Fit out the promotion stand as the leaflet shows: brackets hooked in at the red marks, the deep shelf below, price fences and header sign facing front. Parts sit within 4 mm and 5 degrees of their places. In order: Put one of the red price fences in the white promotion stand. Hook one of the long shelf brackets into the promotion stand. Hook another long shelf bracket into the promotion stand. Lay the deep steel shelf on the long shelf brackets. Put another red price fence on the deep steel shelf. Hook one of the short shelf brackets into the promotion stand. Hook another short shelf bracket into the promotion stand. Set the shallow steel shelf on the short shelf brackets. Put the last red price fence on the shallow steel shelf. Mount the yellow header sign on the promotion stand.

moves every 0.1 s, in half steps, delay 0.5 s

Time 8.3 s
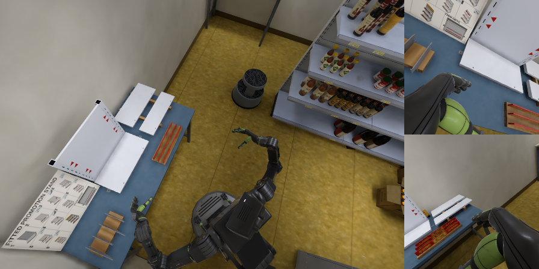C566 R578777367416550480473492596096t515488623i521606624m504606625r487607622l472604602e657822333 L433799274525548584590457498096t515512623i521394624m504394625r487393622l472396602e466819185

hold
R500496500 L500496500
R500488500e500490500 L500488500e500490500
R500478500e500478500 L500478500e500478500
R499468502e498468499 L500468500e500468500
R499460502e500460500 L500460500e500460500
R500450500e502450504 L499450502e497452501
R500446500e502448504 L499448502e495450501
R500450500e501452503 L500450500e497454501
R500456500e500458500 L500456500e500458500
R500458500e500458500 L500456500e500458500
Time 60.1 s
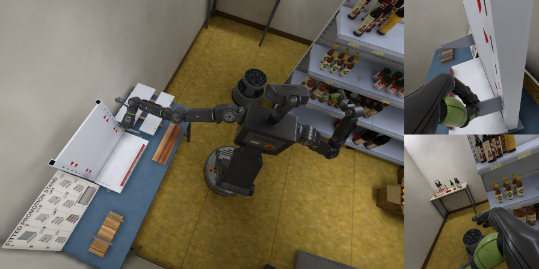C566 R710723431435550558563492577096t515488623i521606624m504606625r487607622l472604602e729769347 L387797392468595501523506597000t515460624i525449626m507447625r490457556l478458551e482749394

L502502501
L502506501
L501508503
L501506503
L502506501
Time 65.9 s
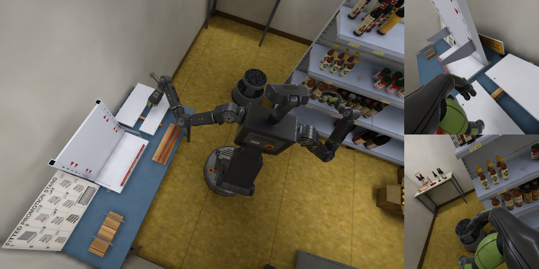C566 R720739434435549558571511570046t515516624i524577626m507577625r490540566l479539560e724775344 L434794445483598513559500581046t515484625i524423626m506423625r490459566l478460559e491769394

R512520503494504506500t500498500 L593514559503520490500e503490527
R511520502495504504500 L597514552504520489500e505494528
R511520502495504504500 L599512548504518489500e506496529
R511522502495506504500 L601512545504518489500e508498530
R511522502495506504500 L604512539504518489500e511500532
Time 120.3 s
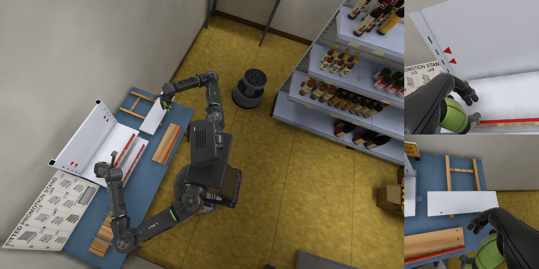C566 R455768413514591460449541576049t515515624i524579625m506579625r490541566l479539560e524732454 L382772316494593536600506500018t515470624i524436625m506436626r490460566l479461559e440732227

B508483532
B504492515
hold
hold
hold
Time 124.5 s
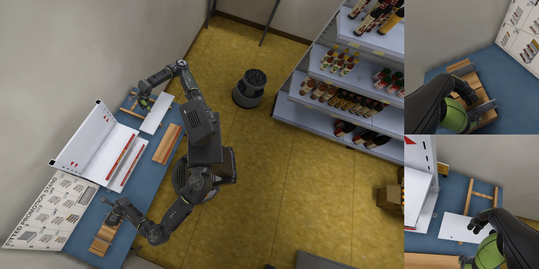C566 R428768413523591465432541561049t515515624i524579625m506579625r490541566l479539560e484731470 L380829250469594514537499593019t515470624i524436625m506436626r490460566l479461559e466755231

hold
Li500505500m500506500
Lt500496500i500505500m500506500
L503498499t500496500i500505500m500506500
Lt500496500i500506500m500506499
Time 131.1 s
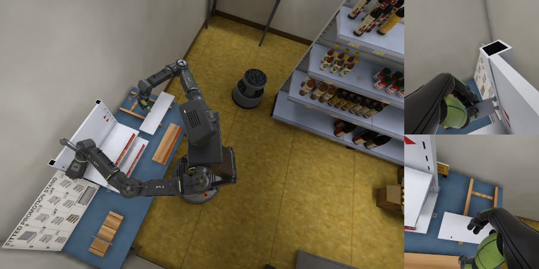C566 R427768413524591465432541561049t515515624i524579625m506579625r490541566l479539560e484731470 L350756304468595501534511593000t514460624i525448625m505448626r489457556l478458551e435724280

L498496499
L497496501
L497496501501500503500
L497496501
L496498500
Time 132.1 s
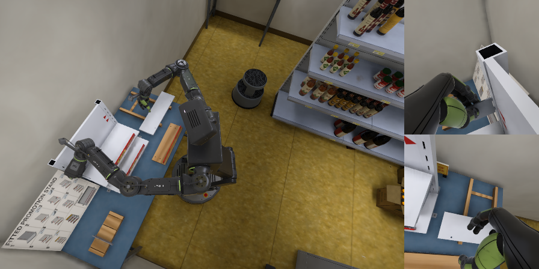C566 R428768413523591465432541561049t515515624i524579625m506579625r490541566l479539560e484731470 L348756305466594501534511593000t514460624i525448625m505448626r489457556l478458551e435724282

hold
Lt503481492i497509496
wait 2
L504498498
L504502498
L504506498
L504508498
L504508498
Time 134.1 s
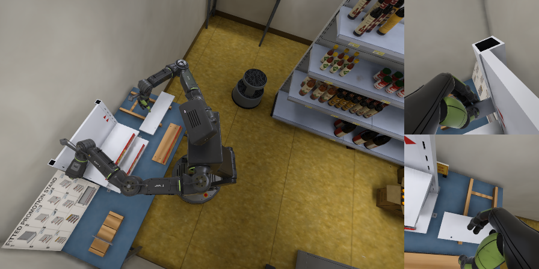C566 R428768413523591465432541561049t515515624i524579625m506579625r490541566l479539560e484731470 L348759305466594501534511593000t515460624i524448625m505448626r489457556l478458551e435725282

hold
hold
hold
Lt500486495i497508497m500509495
L507498495t500495498i499503499m500503498
L508498493500498500500t500501500i500499500m500499500
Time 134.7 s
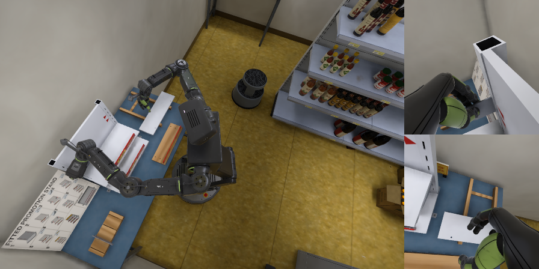C566 R428768413523591465432541561049t515515624i524579625m506579625r490541566l479539560e484731470 L348759305466594501534511593000t516460624i524448625m505448626r489457556l478458551e435725281

Lt500503500i501497500m499497500
Lt499504500i500495500m499495500
Lt499511500i500488500m500487500r500500503l501502503
Lt499509500m501489500r500501504l500501503
Lt500505500i499493500m501493500r501502507l500501504
Lr500500504
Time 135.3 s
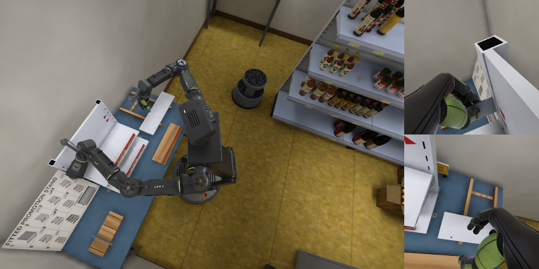C566 R428768413523591465432541561049t515515624i524579625m506579625r490541566l479539560e484731470 L349759304466594501533511594001t516463624i525447625m505447626r489457556l478458551e435725281

L504498498t500499500r500499504
Lm501500499r500500502l501502503
Lr500500502
Lr500501501l501501503
Lr500501501
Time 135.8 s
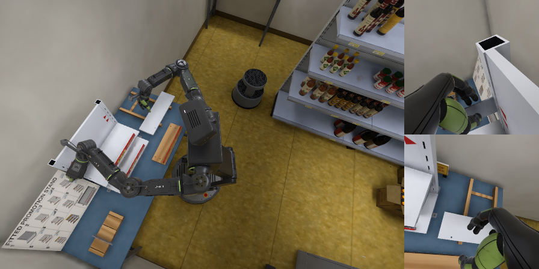C566 R428768413524591465432541561049t515515624i524579625m506579625r490541566l479539560e484731470 L349759304466594501533511594022t515472624i524435625m506435626r490459562l478460555e435725281

L504496498r500501501
hold
L504494498
L501486498
L501472498
L503452499
L503442495i500501500
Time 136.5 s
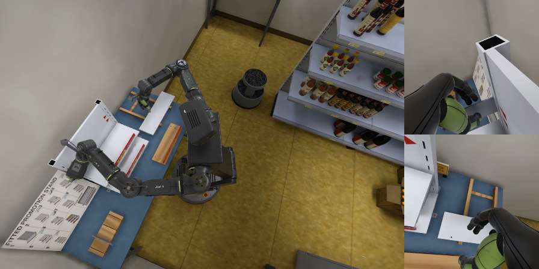C566 R428768413523591465432541561049t515515624i524579625m506579625r490541566l479539560e484731470 L349759304466594501533511594021t515471624i523435625m506435625r490460565l479461559e435725281

L508452474t500494499i500503500m500502500
L514478448503500499500t500499500i500501500m500499500
L518520425t501493498i500504499m500503499r500500499l500500499
L520556417503502499500t500502501i500499500m500501501r500500501l500500501e516536412
L521572415503502499500m500501501r500500501e522542414
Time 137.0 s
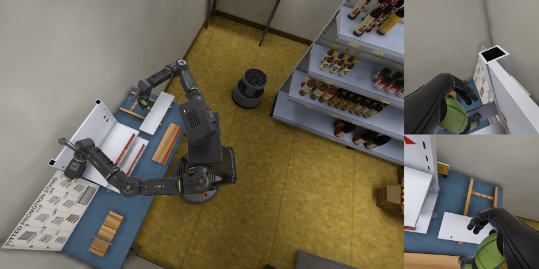C566 R428768413524591465432541561049t515515624i524579625m506579625r490541566l479539560e484731470 L349752305466594501533511594021t515471624i523435625m506435625r490460566l479461559e435721282

L520572417504502500500l500500501e524542422
L522572418e531544426
L522574418503500499500e534540434
L522572418503500499500e535534439
L520574417503500499500
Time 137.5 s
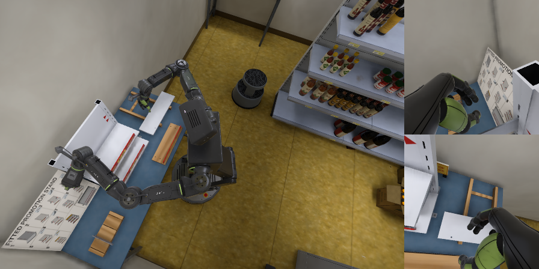C566 R428768413524591465432541561049t515515624i524579625m506579625r490541566l479539560e483731470 L353755289467594503534509594015t515468624i524437625m506437625r490460566l479461560e439726262

L520574417504500500500
L520574417
L521572420503502499500
L521572420503502499500
L520574417503500499500e534520469
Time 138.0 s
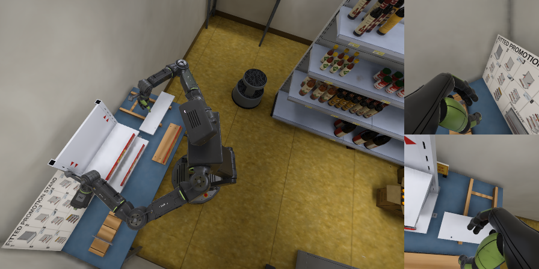C566 R428768413523591465432541561049t515515624i524579625m506579625r490541566l479539560e484731470 L357773269467594506535507593019t515470625i523436625m507436626r490460566l478461560e446735247

L520574417503500499500
L521572420503500499500
L521572420503500499500
L520570421
L518562432502502501500
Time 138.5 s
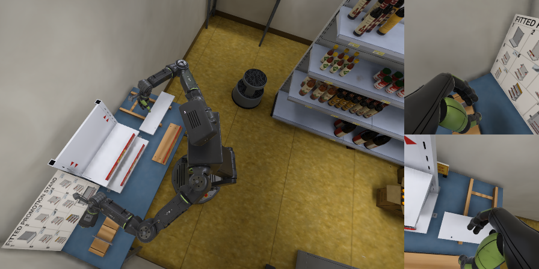C566 R428768413523591465432541561049t515515624i524579625m506579625r490541566l479539560e484731470 L363796246468594509536503593019t515470625i523436625m507436626r490460566l478461560e459745233

L514546448
L511528465502500501500
L506514482
L503502495
hold
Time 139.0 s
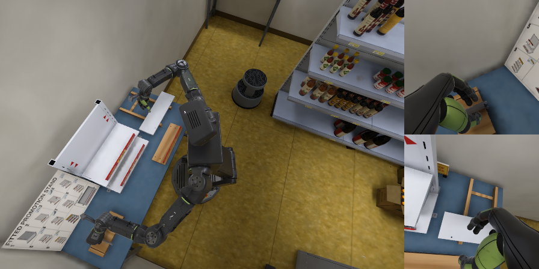C566 R428768413523591465432541561049t515515624i524579625m506579625r490541566l479539560e484732470 L367816224469594512536500593019t515470625i523436625m507436626r490460566l478461560e466751229

hold
hold
hold
L501498503
L500498504
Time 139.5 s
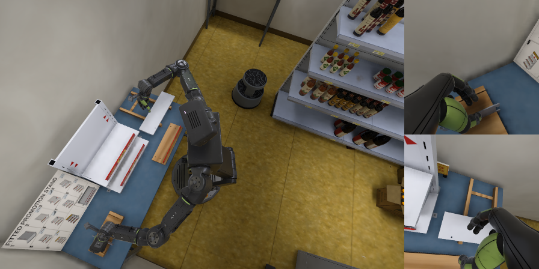C566 R428768413523591465432541561049t515515624i524579625m506579625r490541566l479539560e484732470 L369822218469594513537499593019t515470625i523436625m506436626r490460566l478461560e467752229

hold
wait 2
L499510502
L499524502e487506515
L499534502
L500532500
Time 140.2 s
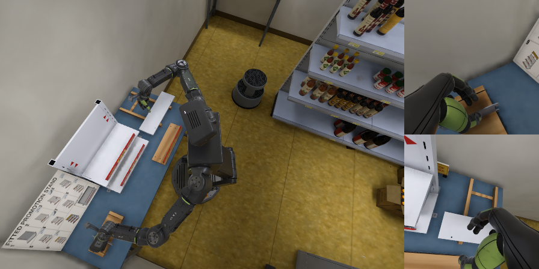C566 R428768413523591465432541561049t515515624i524579625m506579625r490541566l479539560e484732470 L369822219469594513537500593019t515470625i523436625m506436626r490460566l478461560e466752229

L502532501
L503522499
L502510501
hold
hold
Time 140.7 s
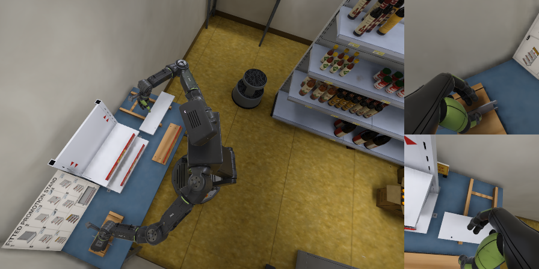C566 R428768413523591465432541561049t515515624i524579625m506579625r490541566l479539560e484731470 L368828219469594513537499593019t515470625i523436625m506436626r490460566l478461560e465754232

Lt500493500i500505500m500506500
hold
Lt500493500i500505500m500506500
Lt500494500i500506500m500506500
Lt500494500i500505500m500506500
Lt500495500i500506500m500506500
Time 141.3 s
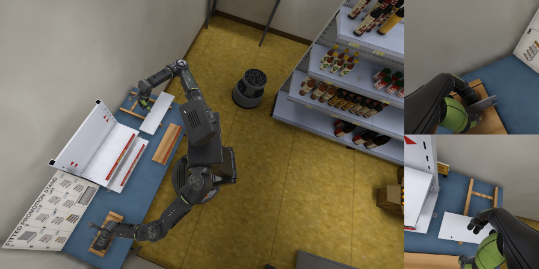C566 R428768413523591465432541561049t515515624i524579625m506579625r490541566l479539560e484731470 L368832219469594513537500593018t515470625i523436625m506437626r490460566l478461560e463756234

Lt500497499i500502500m500502499
Lt501489496i499504498m499505497r500500498l501499498
L502500501t502481493i498506497m499508495r500500497l501500497
Lt502478491i498509496m499510494r500500497l501500497
Lr500500497l501500497
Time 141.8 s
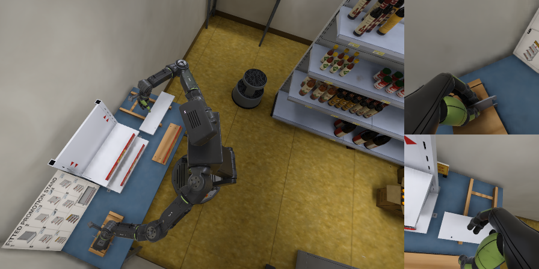C566 R428768413523591465432541561049t515515624i524579625m506579625r490541566l479539560e484731470 L368832219469594513537500593000t515461626i524445626m507446627r490460566l478461560e463756234

L503496499m499511494r500500497
L503486499r500500497l500500498
L502472501r500500497l500500498
L502458501
L502448501r500499497l500499498
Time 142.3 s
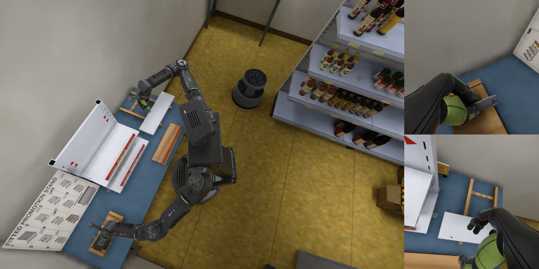C566 R428768413523591465432541561049t515515624i524579625m506579625r490541566l479539560e484731470 L368832219469594513537500593000t515458625i524446625m507446626r490460563l479461557e463757234

L500430500
L498414503500498500500
L497404505498494499500r500499498l500499499e501458482
L497400510497492501500e494458487
L494396510497490501500e492460493
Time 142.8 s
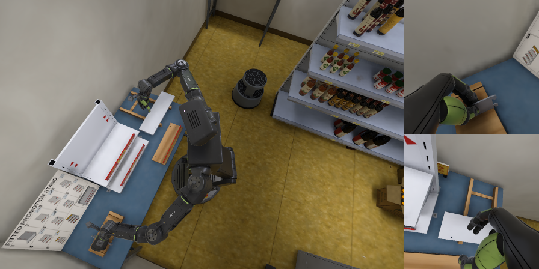C566 R428768412524591465432541561049t515515624i524579625m506579625r490541566l479539560e484731470 L368825219469594513537500593000t515458625i524446625m508446625r490460559l479461553e465753231

L494396510497490501500r499498499l500499499e489466498
L494398510497490501500e485464503
L496396511497488501500
L496396511497488501500
L496398511498490499500
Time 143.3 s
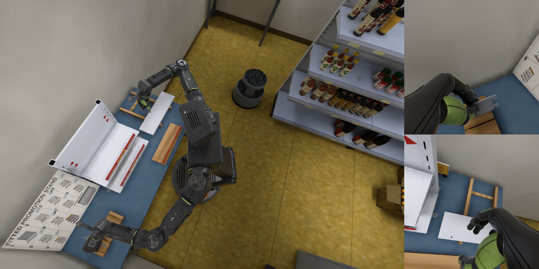C566 R428768413524591465432541561049t515515624i524579625m506579625r490541566l479539560e484731470 L367800220467594509531502595000t515458625i524446625m508446625r490458556l478459552e466743226

L495406509498492499500
L496416507497492501500
L499438506497494501500
L500456504500494500500e487476511
L502476501
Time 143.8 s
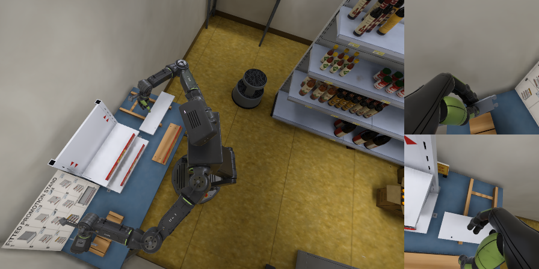C566 R428768413523591465432541561049t515515624i524579625m506579625r490541566l479539560e484731470 L365776222466594504522504597000t515458625i524446625m508446625r490457556l478458551e463736227

L502490501
hold
hold
B499498499
B496493499
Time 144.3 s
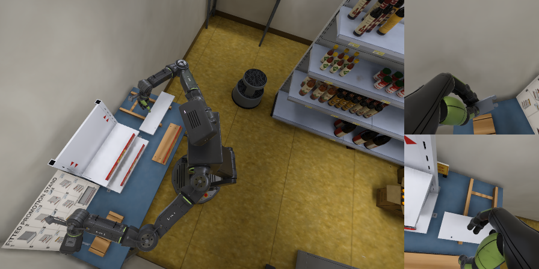C566 R428768413524591465432541561049t515515624i524579625m506579625r490541566l479539560e484732470 L364759224466594501516505599000t515458625i524446625m508446625r490457556l478458551e459727230

B491485498
B485477496
B480470495
Lt503479491 B476463494
B473457493
L502498501 B469451492
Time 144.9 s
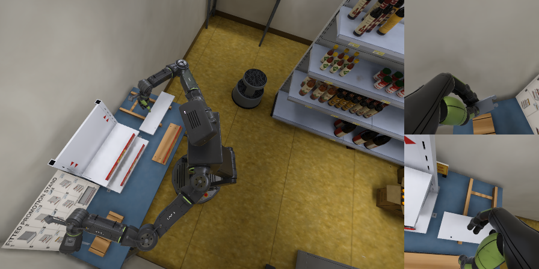C566 R428768414524591466432541561049t515515624i524579625m506579625r490541566l479539560e486731473 L364760225466594501516505599000t515458625i524446625m508446625r490457556l478458551e460727233

B467448492
B465445491
B463442491
B461441490
B461441490
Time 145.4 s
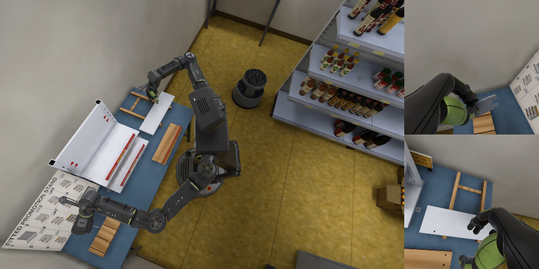C566 R442768436523591465433541562049t515515624i524579625m506579625r490541566l479539560e502731495 L374759249466594502518505598000t516458625i524446625m508446625r490457556l478458551e470727255

B462441490
B464444491
B466447492
B469451492
B472456493
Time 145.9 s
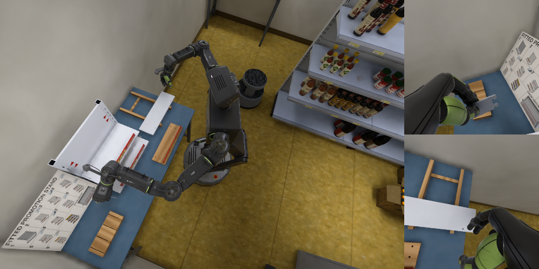C566 R464768470521591464436541565049t515515624i524579625m506579625r490541566l479539560e526731527 L389759285466594503522505598000t516458625i524446625m508446625r490457556l478458551e486727288

B476462494
B480468495
B484475496
B489483497
B494491499
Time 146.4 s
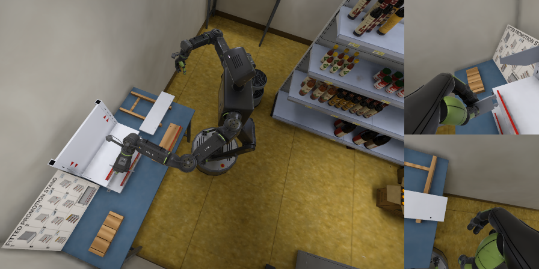C566 R486768501520591463438541567049t515515624i524579625m506579625r490541566l479539560e549732554 L405758319466594503525505597000t516458625i524446625m508446625r490457556l478458551e502728318

B500494498
B505487494
B511473489
B515460484
B517451480
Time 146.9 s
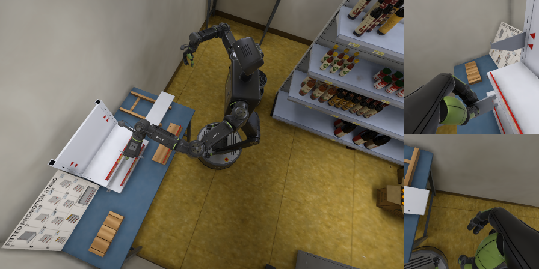C566 R497768516520591463439541567049t515515624i524579625m506579625r490541566l479539560e558732566 L414758335466594504526505596000t516458625i524446625m508446625r490457556l478458551e508728330

B518448478
B518449479
B516457482
B511469487
B506483493
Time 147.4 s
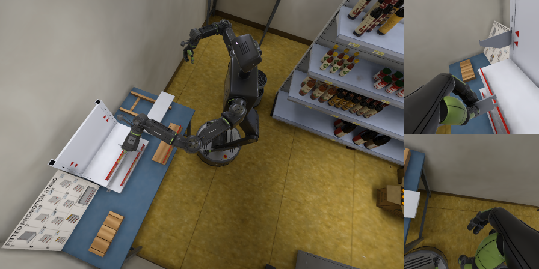C566 R496767531518591463441541570049t515515624i524579625m506579625r490541566l479539560e561731583 L406759353467594506530505595000t516458625i524446625m508446625r490457556l478458551e499727350

hold
hold
hold
hold
hold
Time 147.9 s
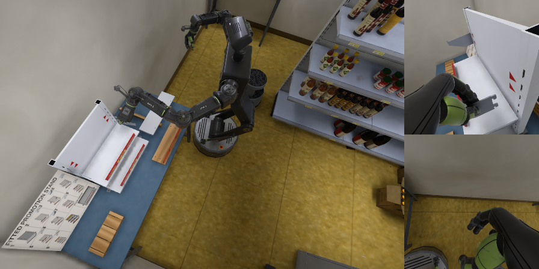C566 R497768561516591461446541573049t515515624i524579625m506579625r490541566l479539560e563731605 L395759390467594507536506593000t516458625i524446625m508446625r490457556l478458551e490728375

hold
hold
hold
hold
L495490504499498502500
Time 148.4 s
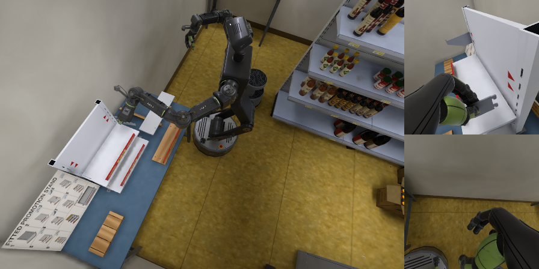C566 R497767560516591461446541574049t515515624i524579625m506579625r490541566l479539560e564731605 L396759388467594508536505593000t516458625i524446625m508446625r490457556l478458551e490728375

L485484510496498502500
L479488513496498502500
L477494512
L487496506
L499496502
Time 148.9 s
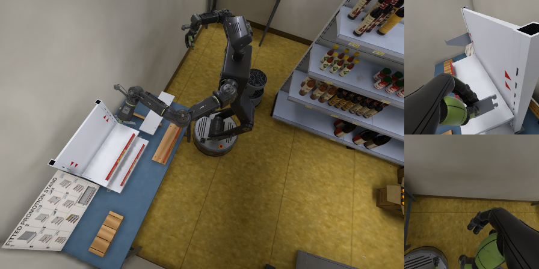C566 R497768560516591461446541573049t515515624i524579625m506579625r490541566l479539560e564731605 L395759389467594508536505593000t516458625i524446625m508446625r490457556l478458551e490727375

Li498508497m497512494
hold
hold
Li498509496m501509495
L496498502500502500500
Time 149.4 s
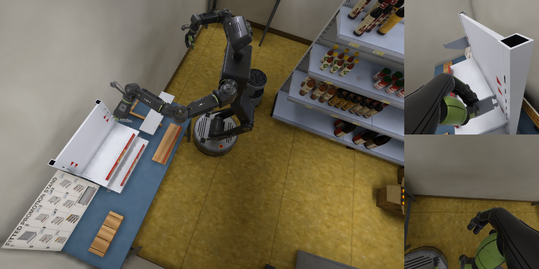C566 R497768561516591461446541573049t515515624i524579625m506579625r490541566l479539560e564731605 L390757391466594505534507594000t516458625i524446625m508446625r490457556l478458551e486726381

L488496505500506500500
L483494506498508499500
L483494506498508499500m499511494
L487496506
L496496502500502500500
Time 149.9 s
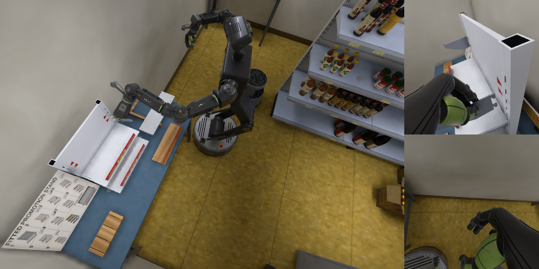C566 R497768560516591461446541574049t515515624i524579625m506579625r490541566l479539560e564731605 L390757391465594505534507594000t515458625i524445626m504447625r490457556l478458551e486726381

hold
R503498499 Lt501480492m500510495
hold
hold
hold
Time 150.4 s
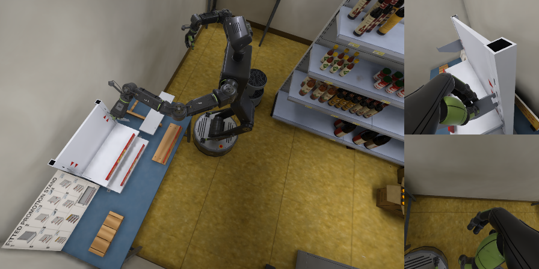C566 R497768560516591461446541573049t515515624i524579625m506579625r490541566l479539560e564731605 L386757393467594506540508591000t516458624i524445625m505447625r490457556l478458551e484726386

L500496500498504499500
L500496500496506500500
L500496500496504500500
L500498500
L499496502
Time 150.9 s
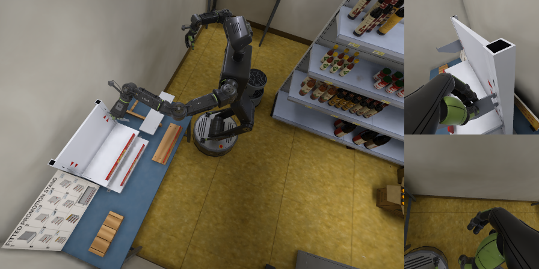C566 R497768560516591461446541573049t515515624i524579625m506579625r490541566l479539560e564731605 L386757393467594507540508591000t516458625i524445625m505447626r490457556l478458551e484726385

L497496501
L497498501
L499498502
L497498501
L496496502
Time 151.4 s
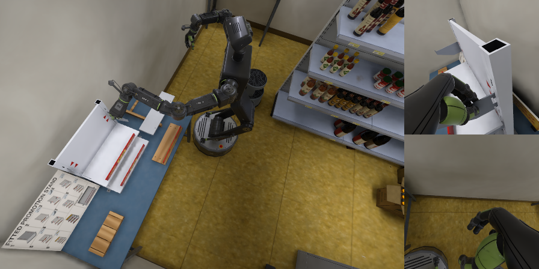C566 R497768560516591461446541573049t515515624i524579625m506579625r490541566l479539560e564731605 L385756393467594505543510590000t516458625i524445625m505447626r490457556l478458551e483726386

L496496502
L496496502
Lt500480491i498510496
hold
L503498499
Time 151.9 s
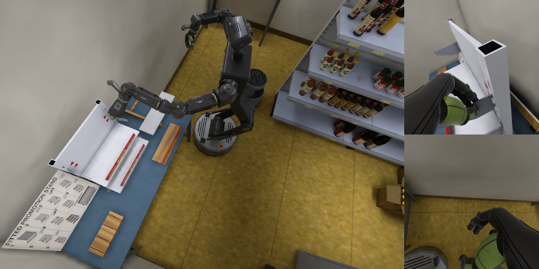C566 R497768560516591461446541573049t515515624i524579625m506579625r490541566l479539560e564731605 L383757394468594505543510590000t516458625i524445625m505447626r490457556l478458551e483725388

hold
hold
hold
hold
hold
